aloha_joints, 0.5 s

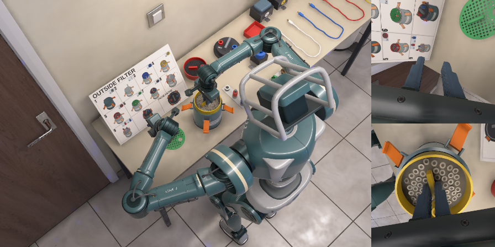R joints 85 17 -90 101 -94 89 -5, 400 -5 168, 0 1 -100, 100 -1 0, 7. L joints 79 70 -83 134 -126 80 -23, 433 267 210, 54 6 -84, -84 2 -54, 30. Torso joints 431. Base. Camera -220 553 1655, 36 -25 -90, -65 -76 -5
[1.376, 1.228, -1.444, 2.347, -2.203, 1.392, -0.410, 0.27, 1.488, 0.303, -1.576, 1.770, -1.649, 1.552, -0.089, 0.07, 0.431, 0.000, 0.000, 0.000]

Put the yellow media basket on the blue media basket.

[1.376, 1.229, -1.444, 2.348, -2.204, 1.392, -0.410, 0.27, 1.378, 0.294, -1.660, 1.727, -1.765, 1.449, -0.106, 0.00, 0.431, 0.000, 0.000, 0.000]
